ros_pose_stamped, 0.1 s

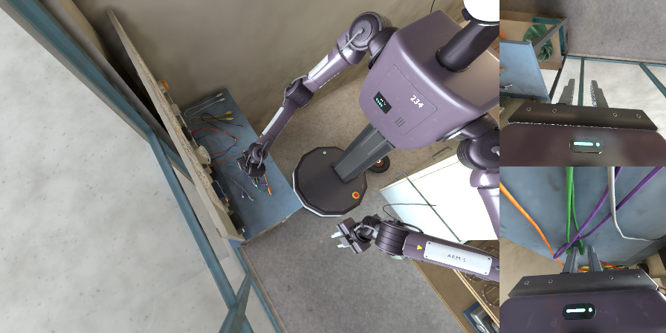R 519 -271 19, -8 -66 -75, 99 -12 0, 18. L 407 271 165, 30 0 -96, 0 100 0, 30. Base. Camera 677 137 1125, -12 -29 -95, -87 50 -4
right_pose: {position: {x: 0.5189, y: -0.2710, z: 0.0194}, orientation: {x: 0.702, y: 0.619, z: -0.265, w: 0.233}}
right_gripper: {position: 0.0179}
left_pose: {position: {x: 0.4071, y: 0.2705, z: 0.1650}, orientation: {x: 0.000, y: 0.989, z: -0.001, w: 0.149}}
left_gripper: {position: 0.0298}
base: {forward: 0.0000, left: 0.0000, turn_left: 0.000}

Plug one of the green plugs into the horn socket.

right_pose: {position: {x: 0.5187, y: -0.2712, z: 0.0196}, orientation: {x: 0.703, y: 0.620, z: -0.263, w: 0.231}}
right_gripper: {position: 0.0000}
left_pose: {position: {x: 0.4072, y: 0.2703, z: 0.1650}, orientation: {x: 0.000, y: 0.989, z: -0.001, w: 0.149}}
base: {forward: 0.0001, left: 0.0000, turn_left: 0.000}
